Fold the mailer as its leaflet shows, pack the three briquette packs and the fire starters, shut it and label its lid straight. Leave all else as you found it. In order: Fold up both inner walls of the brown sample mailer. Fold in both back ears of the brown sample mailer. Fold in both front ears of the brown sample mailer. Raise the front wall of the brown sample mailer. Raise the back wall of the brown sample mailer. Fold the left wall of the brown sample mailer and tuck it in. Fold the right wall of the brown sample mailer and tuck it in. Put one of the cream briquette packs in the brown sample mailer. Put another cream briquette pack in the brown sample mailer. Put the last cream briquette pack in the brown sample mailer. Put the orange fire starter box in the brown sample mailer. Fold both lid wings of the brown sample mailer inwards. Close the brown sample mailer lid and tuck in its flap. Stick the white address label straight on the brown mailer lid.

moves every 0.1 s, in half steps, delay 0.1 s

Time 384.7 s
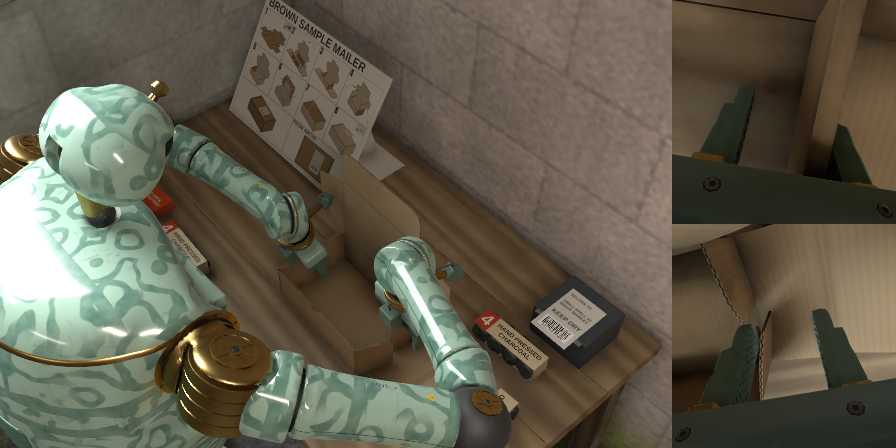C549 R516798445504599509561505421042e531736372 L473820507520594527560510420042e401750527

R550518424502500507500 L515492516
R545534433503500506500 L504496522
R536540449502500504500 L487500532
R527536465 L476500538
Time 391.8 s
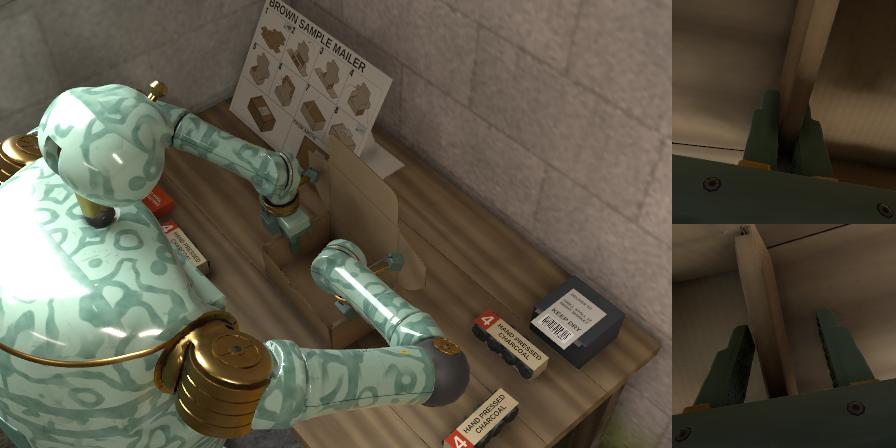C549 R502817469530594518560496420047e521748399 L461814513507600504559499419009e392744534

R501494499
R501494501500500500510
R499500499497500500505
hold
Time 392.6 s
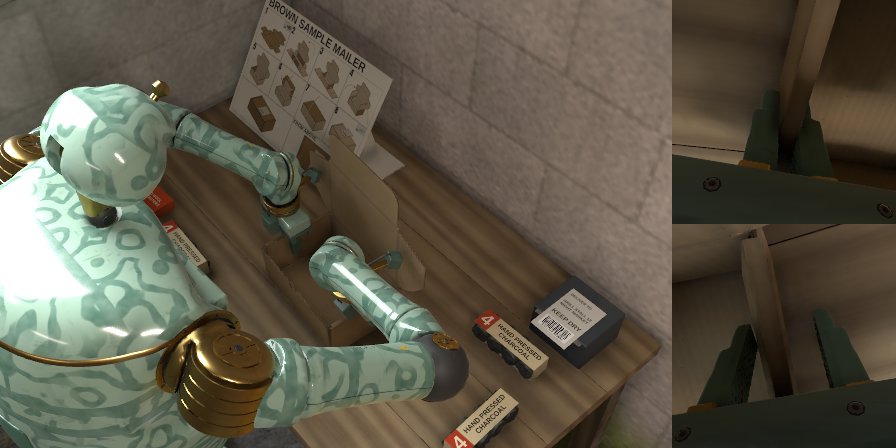C549 R502817468531594513559491419043e521748400 L462814512507600503558499419009e391744534

R516506477494502497500 L493496510
R519510474 L494496513
R519510476
L494496513
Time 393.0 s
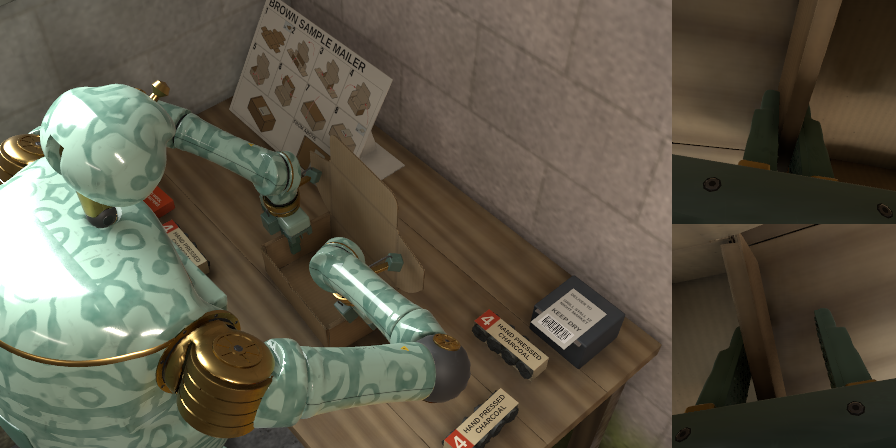C549 R503817466532594511558490419044e521747400 L462814513507600504558499419009e391743534

hold
hold
R512514487
R511518488 L495498512
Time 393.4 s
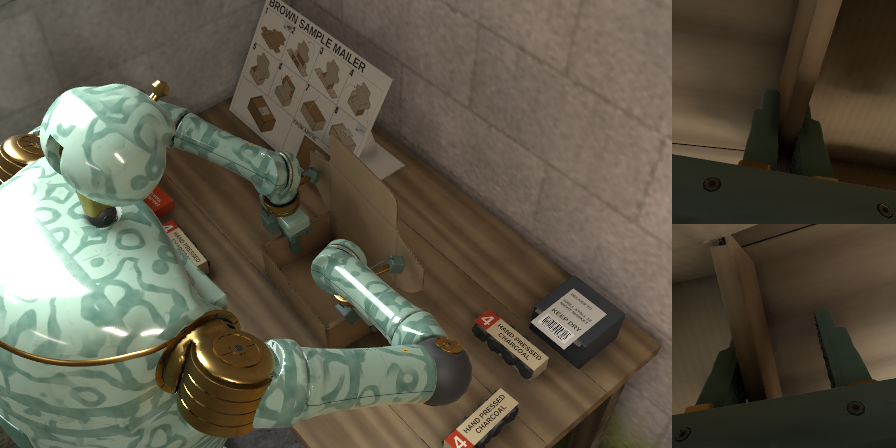C549 R503817466531594512558491419045e522747399 L462814513507600503558499419009e391743534

R511522488
R511524488 L496498510
R511522488 L495498509
R508522488 L496498507
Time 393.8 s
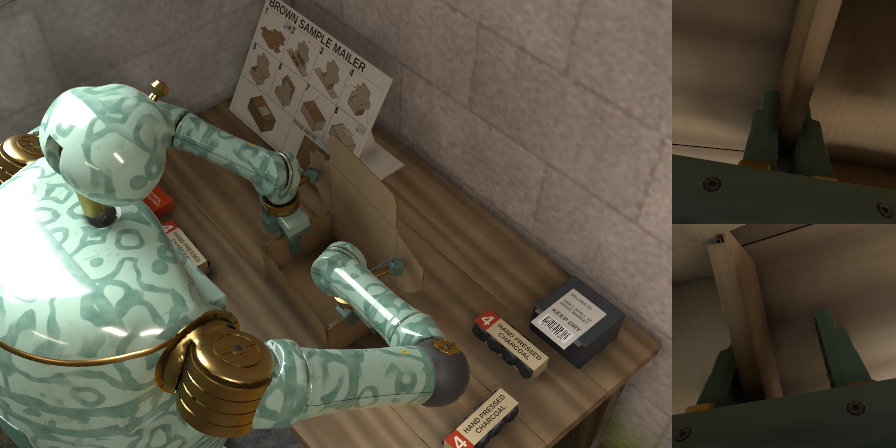C549 R503819466531594512558491419044e521748399 L462814513507600503558499419009e391744534

R508522488 L496500507
R508520488
hold
hold
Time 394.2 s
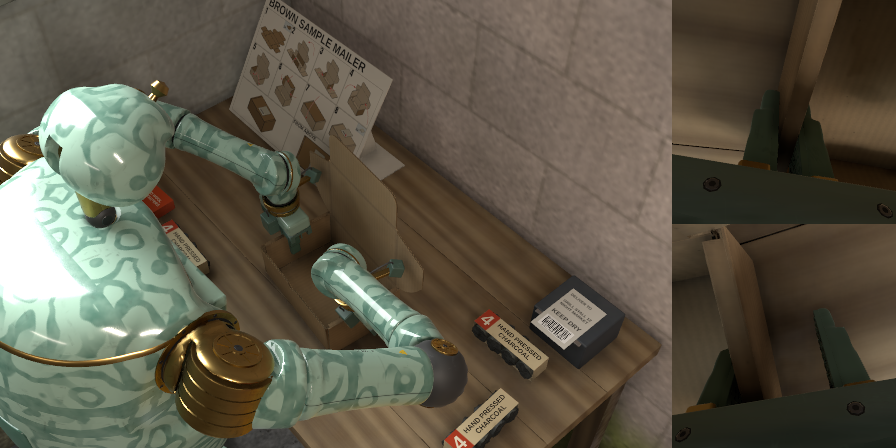C549 R503820466532594512558491419043e521749399 L461814513507600503558499419009e391744534

R501510499 L499500504501500501531
R496502507 L501498501500502503500
R493488510 L503494497
R493470510 L501484499
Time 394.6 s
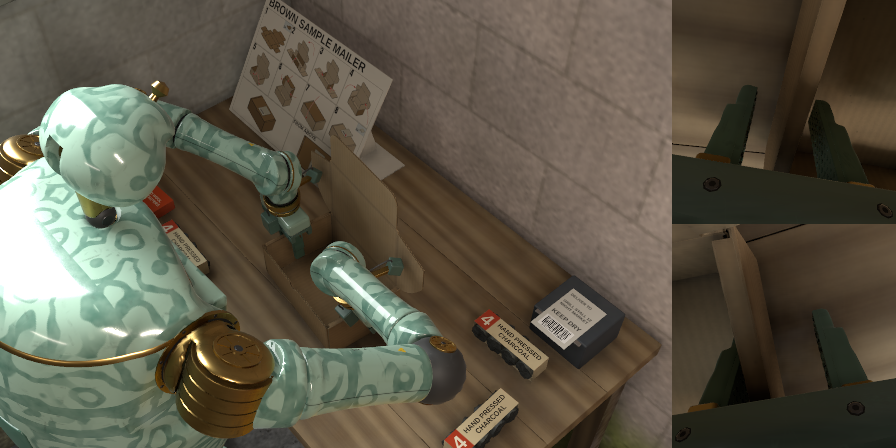C549 R503820466532594510558489419042e520749400 L461814513506600504557500418040e392744534

R495440506500502503500 L499452499
R496416502501502511500 L497420497
R494404492498502523500e532438483 L482408502501510501500
R491406481496500531500 L461420508500524503500
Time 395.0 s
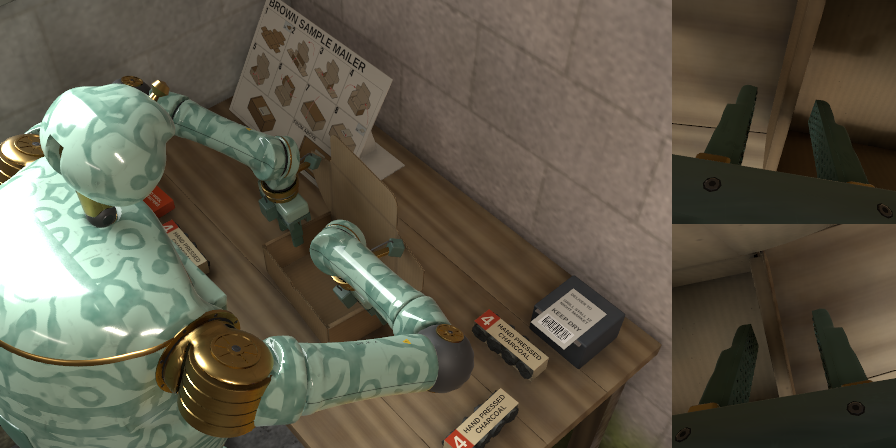C549 R502807468527596509557492419042e522744401 L461802513506600504557499418040e391739536

R505426453493498531500 L438450511499542504500
R528456425493496526500 L421482512499556504500
R554486408492494517500 L413504513499562504500
R570504402493494510500 L410510516499562504500
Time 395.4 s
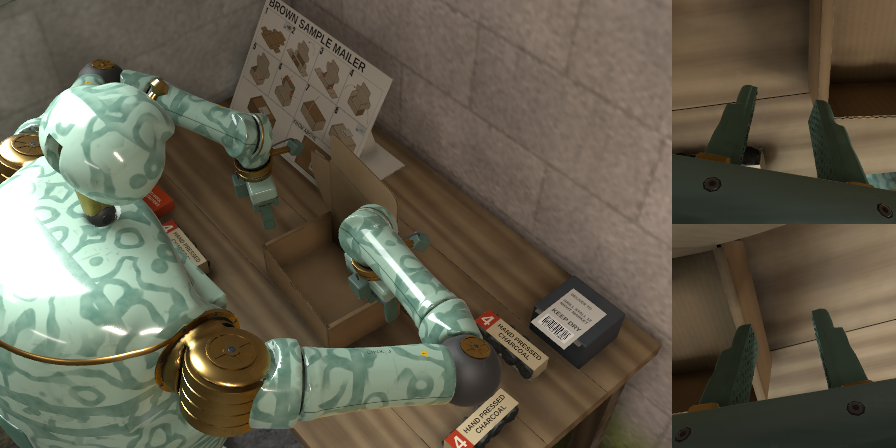C549 R505794457508599506560500420042e529734390 L448794515506600502528500404040e380732539

R577514397495494506500 L406512517499562504500
R577516397496494504500 L409510517499562504500
R579516399496492504500 L410512516499562504500
R579516399494492503500 L410512516500562503500
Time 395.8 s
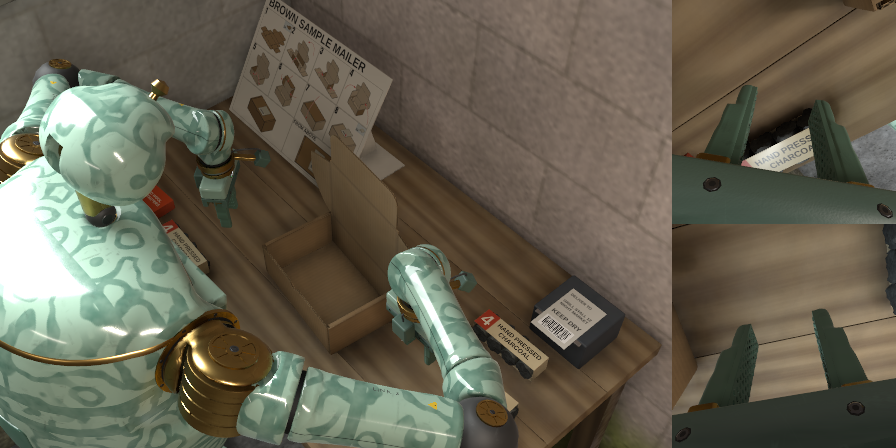C549 R521797436503600503564500423042e531732366 L429796519504600500483500401040e361731539

R573514405494494503500 L409512517502562504500
R568512413496494502500 L409510517502562504500
R553510430497496503500 L413510515500558503500
R540508447497496503500 L421510515500554503500
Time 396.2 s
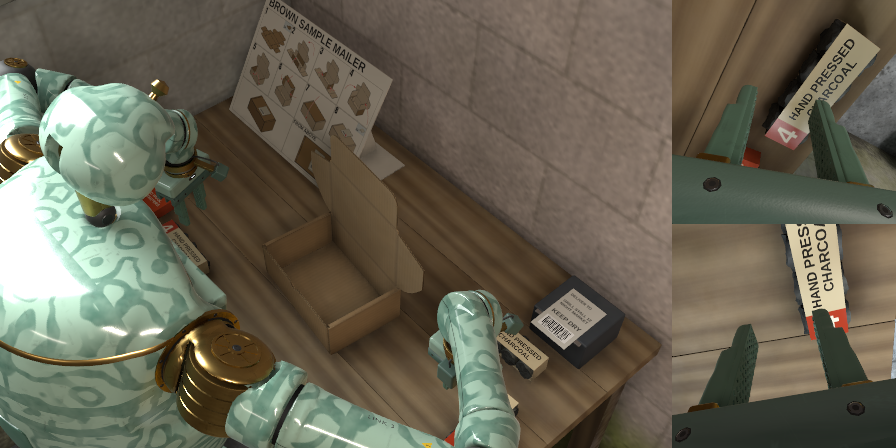C549 R536800417501600501567500426042e528729348 L410799522501600500442500418040e343726534

R521504471 L434508513500544503500
L451506509500534503500
L473502506501518501500
hold
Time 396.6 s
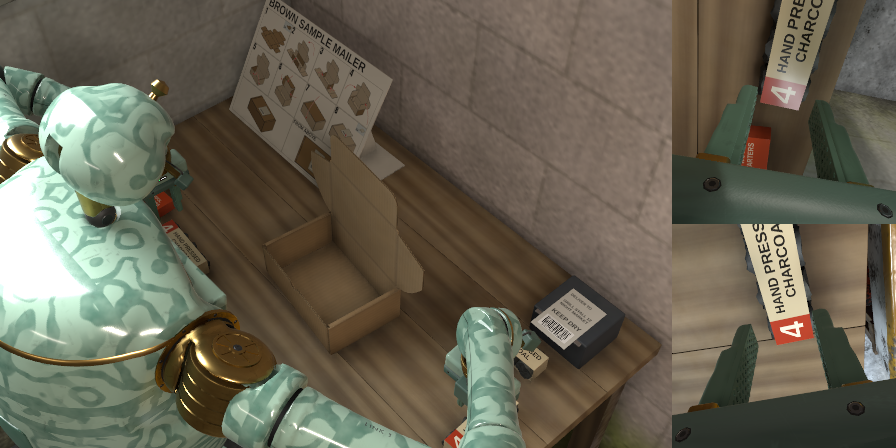C549 R540801412499600500568500427042e526727343 L398800525500600500421500438040e331720529

R500500500 L500500500500500500500
hold
hold
R509522508500500500536
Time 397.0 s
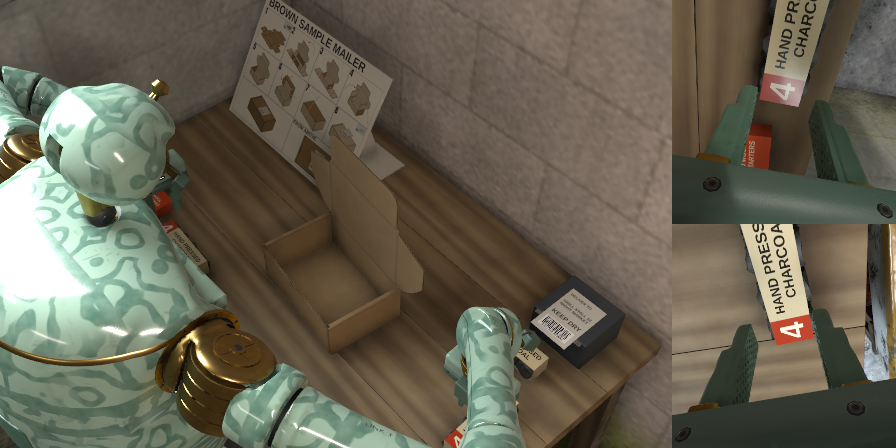C549 R540801412500600500568500427042e526727343 L398800525500600500421500439040e331720528

R519546515
R519558515
R515556511
R507552507
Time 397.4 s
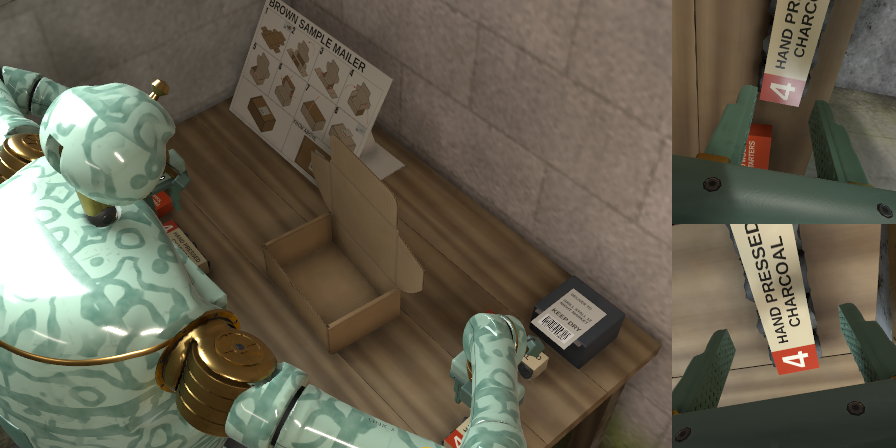C549 R543810415499600499568500427078e527731347 L398800525500600500421500439040e331720528

R503548503
R500540500
R500530500
R500516500
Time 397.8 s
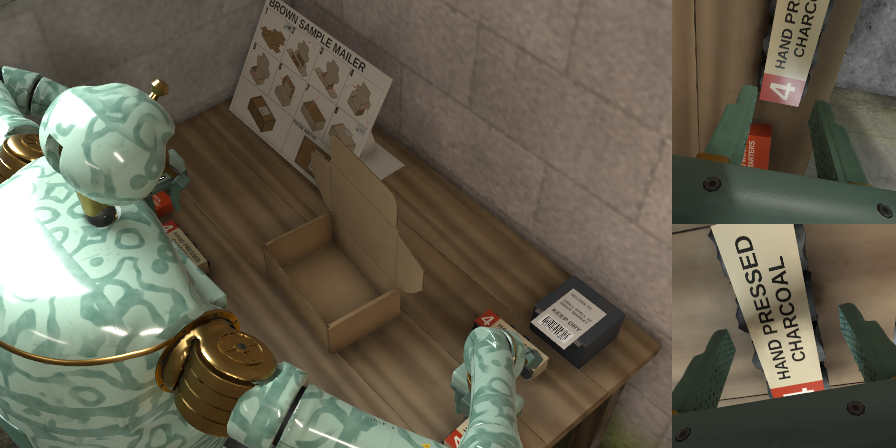C549 R544820415499600499568500427078e526736351 L398800525500600500421500439040e331720528

hold
hold
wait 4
R501498499
hold
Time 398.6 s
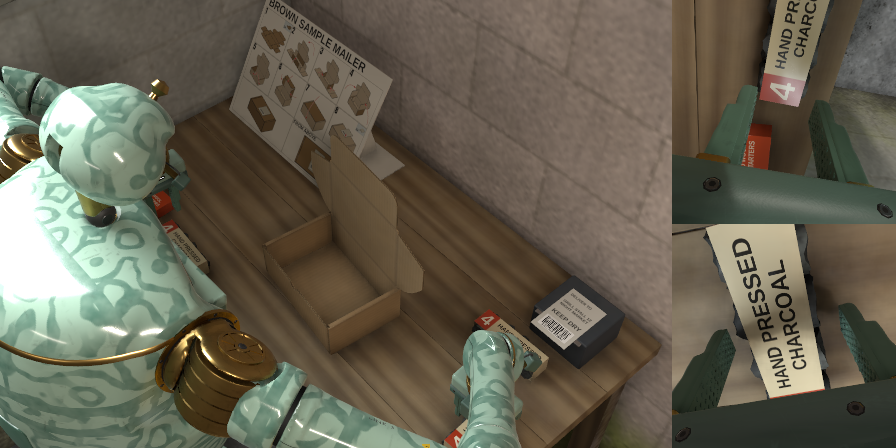C549 R544821415500600500568500427078e526737351 L398800525500600500421500439040e331720528

hold
hold
R499500499500500500460
R499500499500500500460
R500500500500500500460
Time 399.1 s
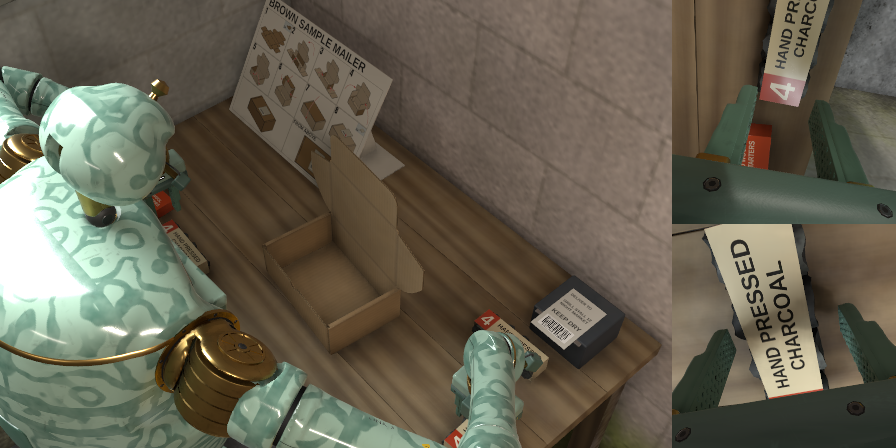C549 R544821415500600500568500427063e526737351 L398800525500600500421500439040e331720528

R500500500500500500490
R500482500500500500490
R500454500500500500490
R499420501
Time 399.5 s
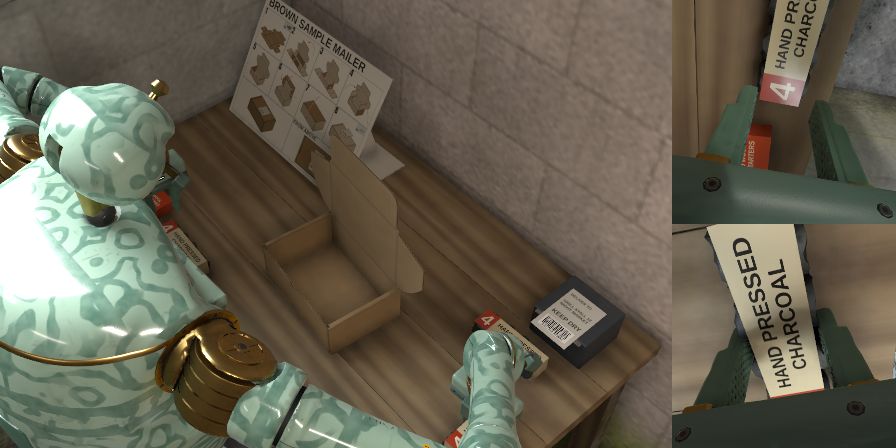C549 R544820415500600500568500427047e526737351 L398800525500600500421500439040e331720528

R493396505
R480398517499492499500
R462422533499478499500
R443450551498464496500
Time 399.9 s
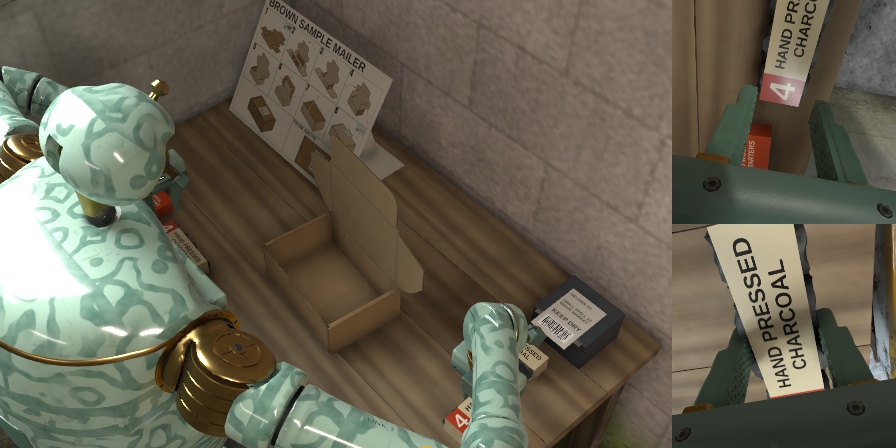C549 R542801417500600500570500428046e527729348 L398800525500600500421500439040e331720528

R428476567497454494500
R419492575497450494500
R416498578497450494500
R416498578497450494500
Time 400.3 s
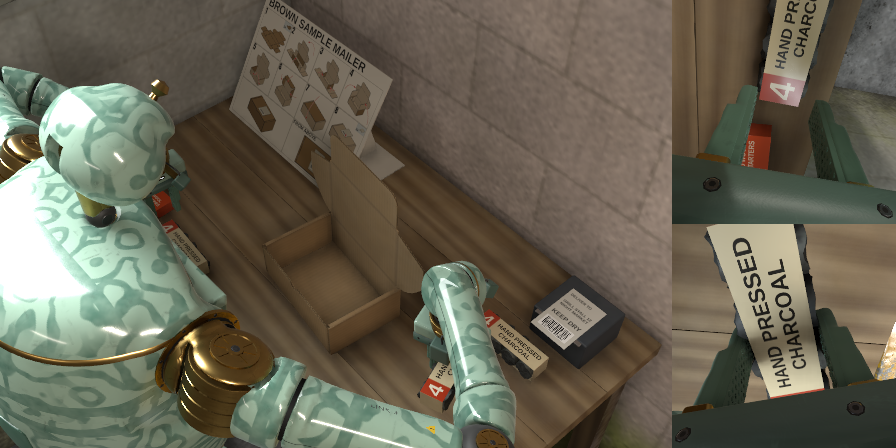C549 R528795429504600499588496452046e530730358 L398800525500600500421500439040e331720528

R416498578498450496500
R422498583498450496500
R428498588500450494500
R438498595500450494500
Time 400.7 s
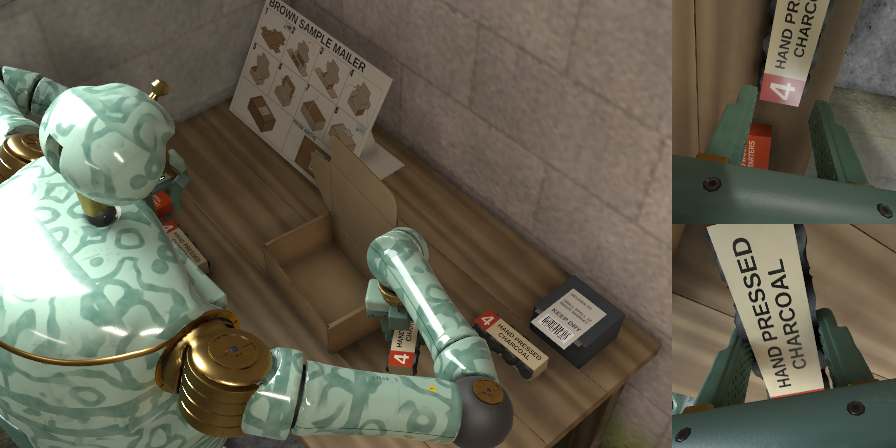C549 R511795446508600499599492487046e531734378 L398800525500600500421500439040e331720528

R447498600503452494500
R451498604503450494500
R454498604503450494500
R457496598503454494500
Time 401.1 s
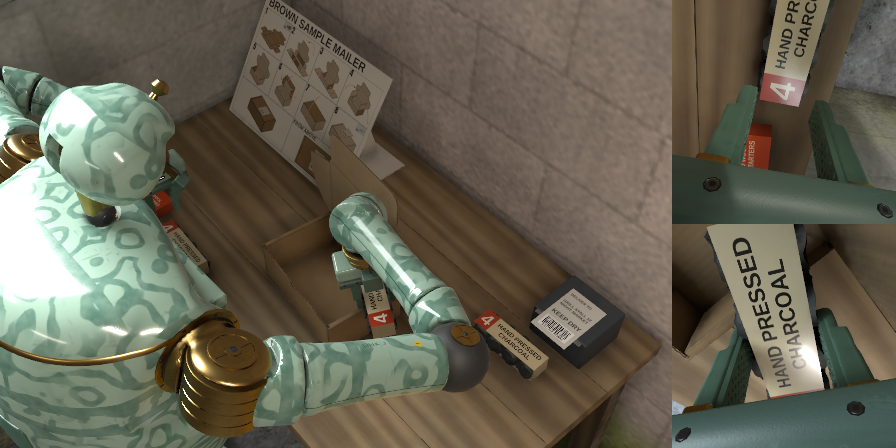C549 R500795466512599503597487523046e526737400 L398800525500600500421500439040e331720528

R460496588504458496500
R468498574504466496500
R476498556503474497500
R486498536503484497500
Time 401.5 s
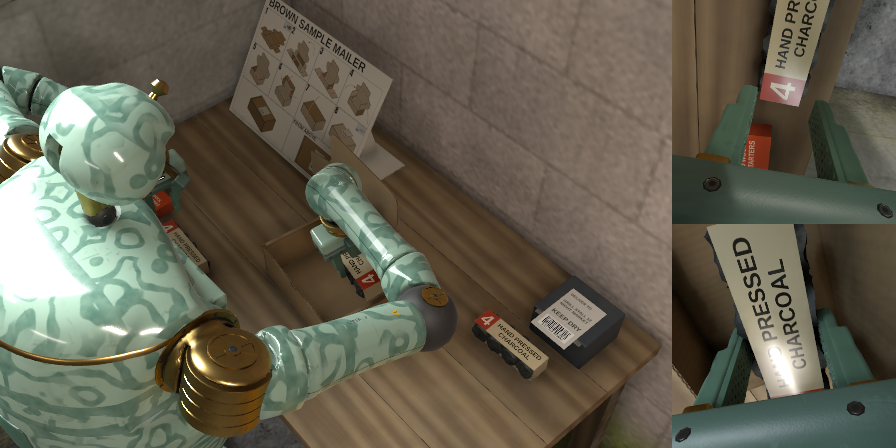C549 R491795485514599508585484551046e517739416 L398800525500600500421500439040e331720528

R495498514
hold
hold
hold
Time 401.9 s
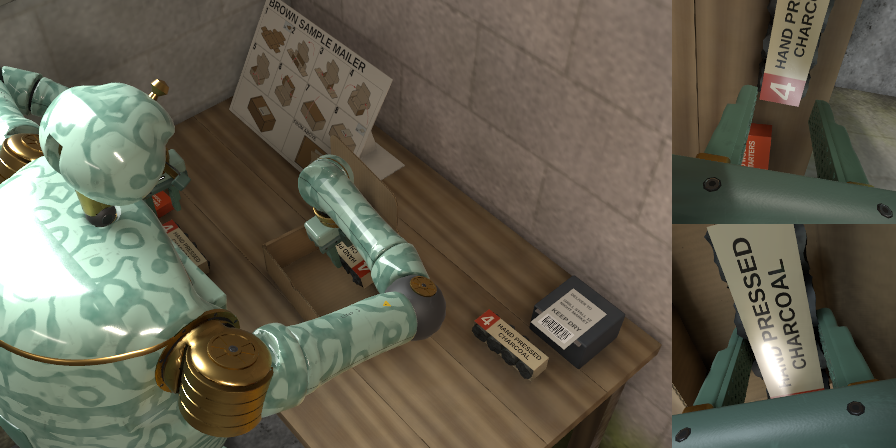C549 R489795490515598510581482556046e514739419 L398800525500600500421500439040e331720528

R500524500
R500548500
R500562497
R500560497
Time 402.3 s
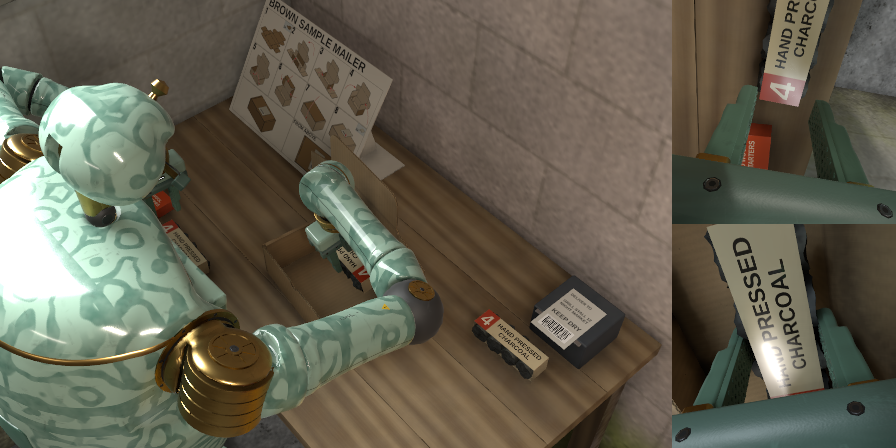C549 R489800490515598510581483556046e513742419 L398800525500600500421500439040e331720528

R500560497
R499558499
R499548499500502500500
R499536499
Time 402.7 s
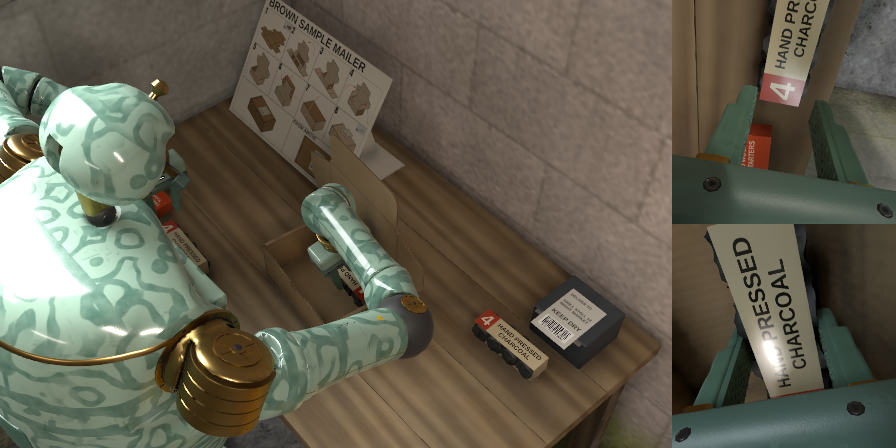C549 R489813489514598510581483556046e510749418 L398800525500600500421500439040e331720528

R501522499
R501516499
R499510499
hold
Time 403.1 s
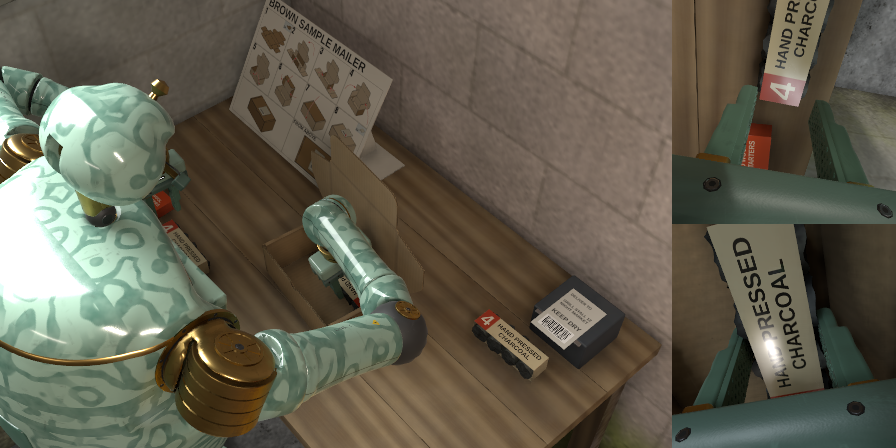C549 R490819489515598510581483555046e508752417 L398800525500600500421500439040e331720528

R500502500
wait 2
R500498500
hold
R500498500500500500500
L499498499
R500500500500500500510
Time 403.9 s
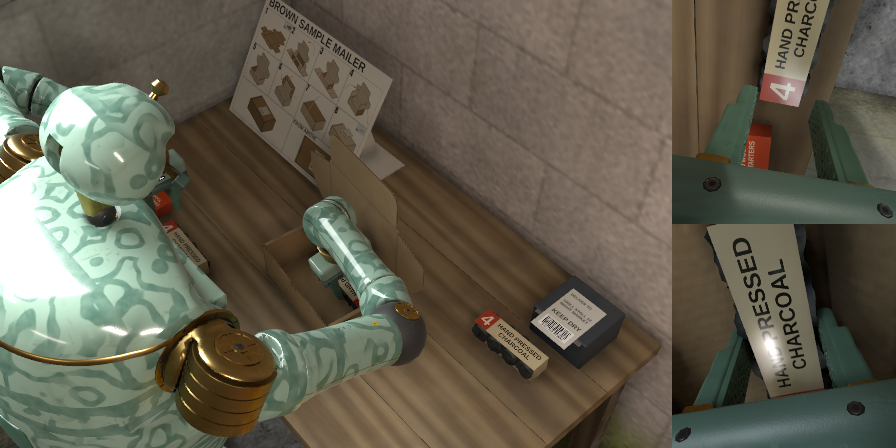C549 R489819489514598510581483556046e508752417 L398800525500600500421500439040e331720528

hold
R500502497
hold
hold
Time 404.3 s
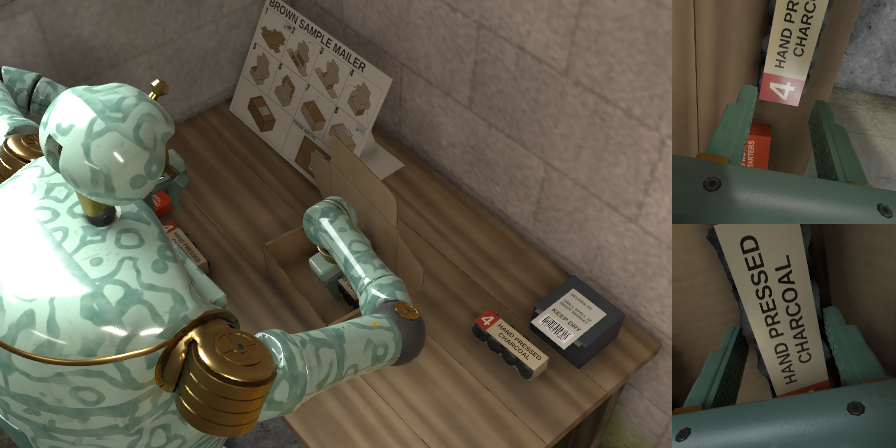C549 R489819489514599510581483556056e508752417 L398800525500600500421500439040e331720528

R500494500
R500478500
R499446499
R498416493
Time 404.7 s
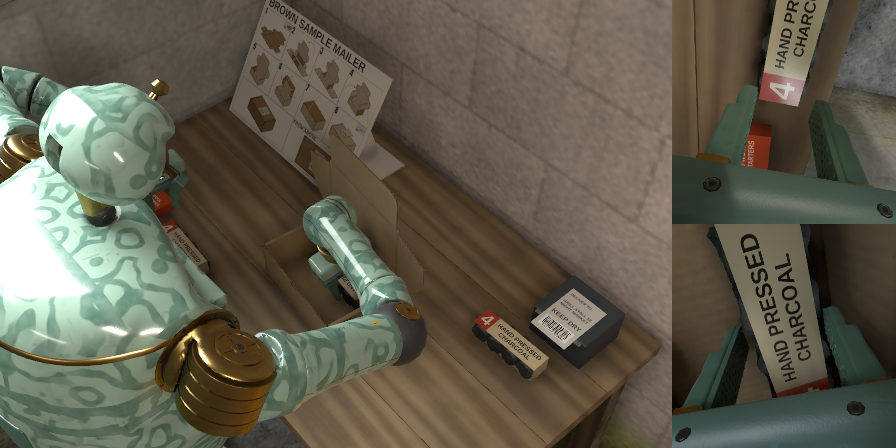C549 R489818489514598510581483556056e508752417 L398800525500600500421500439040e331720528

R502394483
R509398460499500501500
R523426427496500504500
R535458399492500509500
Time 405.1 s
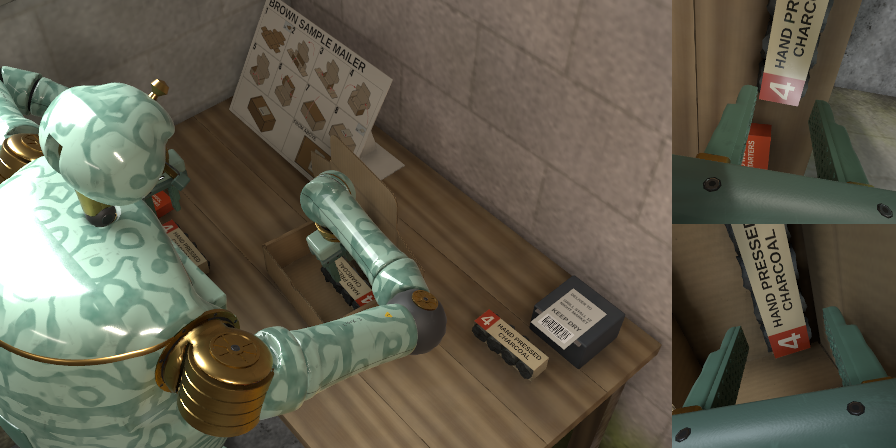C549 R490798485514598510581483556056e516742415 L398800525500600500421500439040e331720528

R541480383491500510500
R542492379492502509500
R542496379492502509500
R541496381492500509500
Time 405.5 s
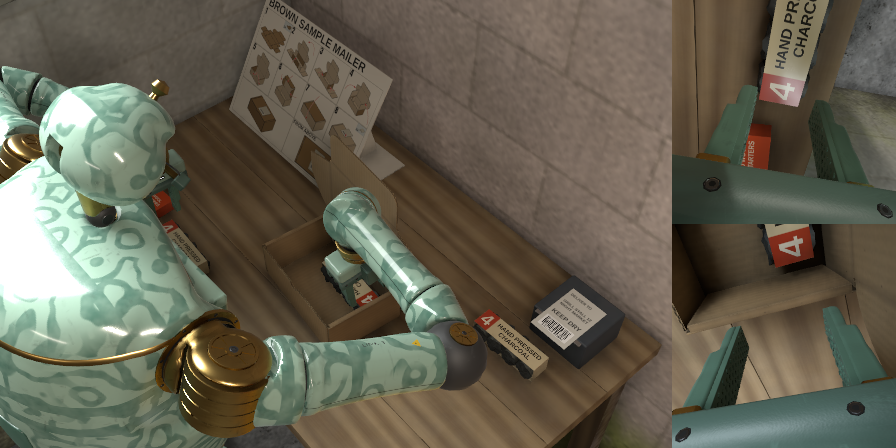C549 R498793463508599506582489556056e527737395 L398800525500600500421500439040e331720528

R539496386492500509500
R534498401492502509500
R527498422493502507500
R520498445
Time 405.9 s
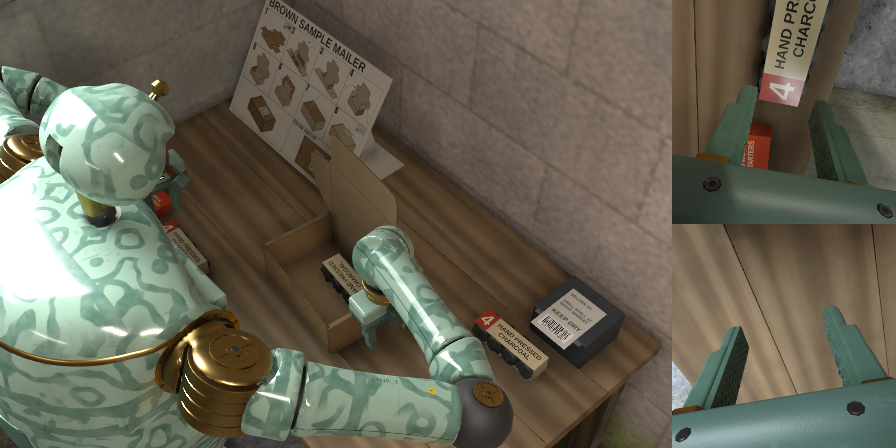C549 R506792441502600502583497556056e531734372 L398800525500600500421500439040e331720528

R509500473
hold
hold
hold
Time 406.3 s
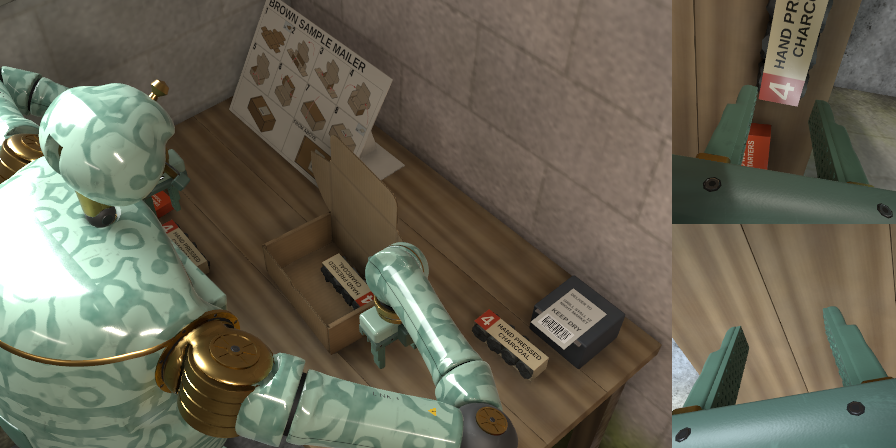C549 R509792434501600500583499555056e531732365 L398800525500600500421500439040e331720528

L500532497500500500538
L501566496500498500500
L500578497
L500568500
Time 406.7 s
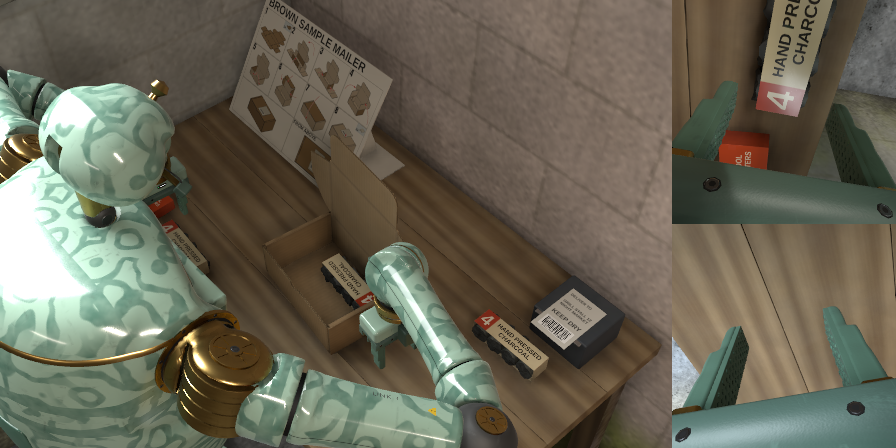C549 R509792434501600500583499555056e531732365 L398807524500600500421500438078e333722529

L499554499
L499540499
L499524499
L500508500
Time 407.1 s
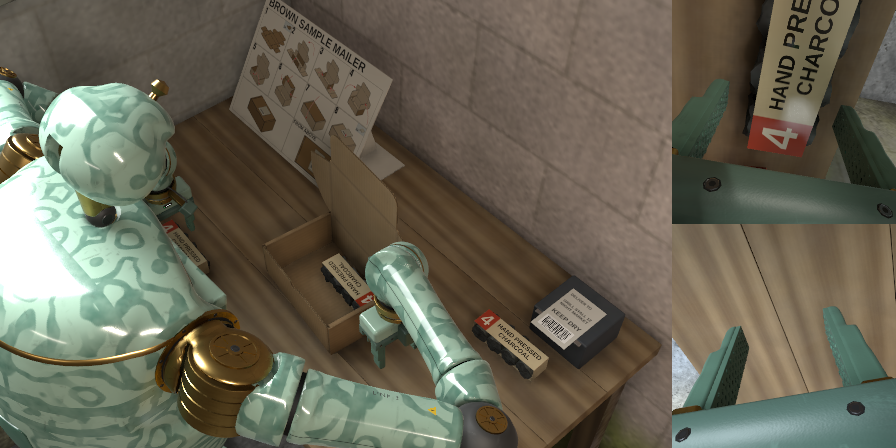C549 R509792434501600500583499555056e531732365 L398819524500600500421500438078e336728530

hold
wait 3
L501498499
hold
hold
